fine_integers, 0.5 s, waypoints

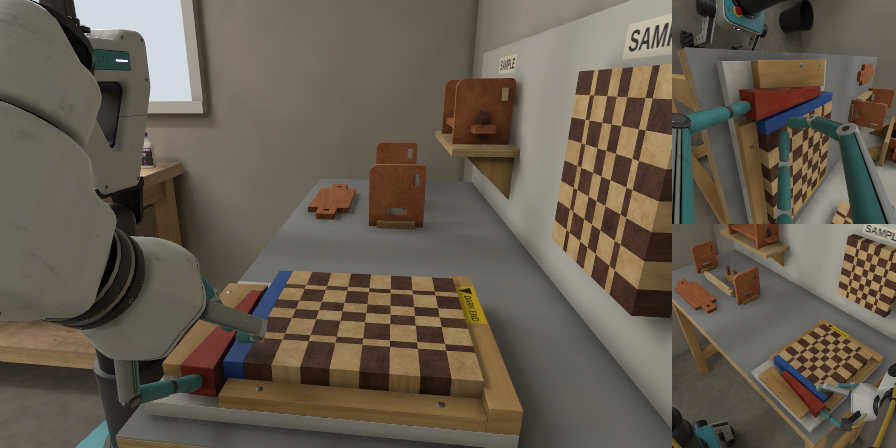R 464 -307 80, -8 74 -67, 43 63 65, 39, tips 0 -56 199, 9 5 199, -9 6 199. Camera 682 -630 324, -28 91 -31, 95 30 -1
46370,-30700,8008,-5452,-26014,-11293,3920,0,-5606,19928,946,528,19946,-948,580,19947

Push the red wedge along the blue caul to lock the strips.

45914,-26852,8026,-5466,-25992,-11333,3887,0,-5508,20029,941,508,19970,-927,637,19926
